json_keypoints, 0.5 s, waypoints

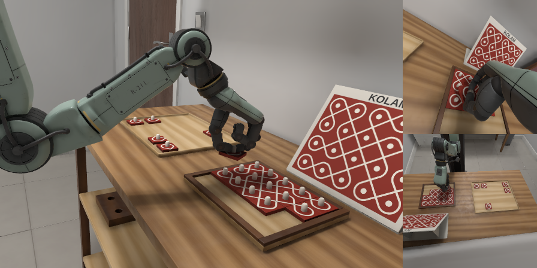R 538 -194 78, 0 1 -100, 87 -49 0, 0, tips 22 42 128, 25 68 130, 8 54 75, -13 51 68. Base. Camera 13 -619 340, 66 68 -31, 73 -68 7
{"arm": {"points": [538.1, -195.1, 198.3, 529.6, -188.9, 78.3, 547.0, -198.8, 78.2], "thumb": [22.5, 42.4, 127.6], "index": [25.0, 68.5, 130.2], "middle": [8.4, 53.9, 75.5], "ring": [-13.4, 51.3, 67.5]}, "base": [0.0, 0.0, 0.000]}

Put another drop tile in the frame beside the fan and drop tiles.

{"arm": {"points": [498.5, -336.9, 184.9, 492.4, -328.7, 65.0, 504.9, -344.3, 64.9], "thumb": [23.1, 46.7, 125.8], "index": [25.3, 64.4, 127.7], "middle": [8.3, 54.1, 76.2], "ring": [-13.3, 50.5, 68.1]}}
